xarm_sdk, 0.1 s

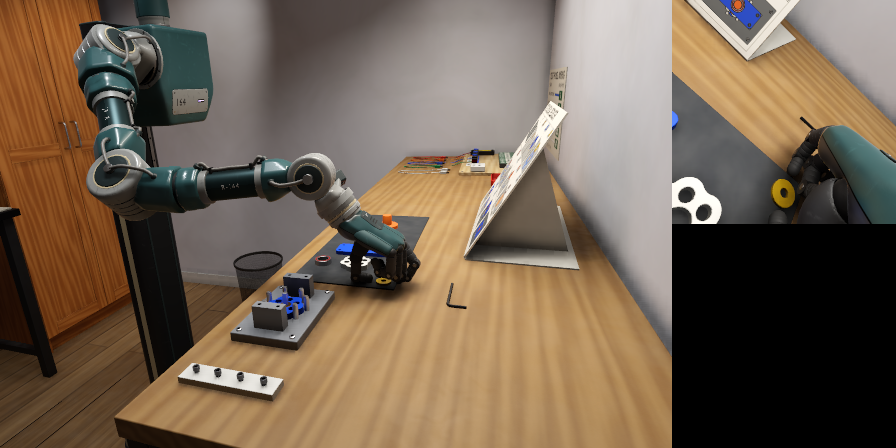R 659 -250 -1, 1 1 -100, 99 15 1, 22, tips 17 21 106, 17 72 107, 6 43 74, -10 40 66, -22 39 60. Base. Camera 832 -896 318, -35 89 -30, 94 35 -6
arm.set_servo_cartesian([659.5, -250.2, -1.3, 179.3, -0.3, 98.5])
arm.set_gripper_position(193)
arm.move_thumb(16.9, 21.0, 106.3)
arm.move_index(16.7, 72.3, 107.3)
arm.move_middle(6.1, 43.2, 74.0)
arm.move_ring(-9.9, 39.9, 66.4)
arm.move_little(-21.5, 39.2, 59.9)
base.move(0.0, 0.0, 0.0)

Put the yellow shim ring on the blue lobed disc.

arm.set_servo_cartesian([659.9, -250.0, -1.4, 179.3, -0.3, 98.5])
arm.set_gripper_position(194)
arm.move_thumb(16.9, 21.1, 106.3)
arm.move_index(16.7, 72.5, 107.4)
arm.move_middle(6.1, 43.1, 74.0)
arm.move_ring(-9.9, 39.9, 66.5)
arm.move_little(-21.2, 38.5, 59.3)
base.move(-0.2, -0.2, 0.0)
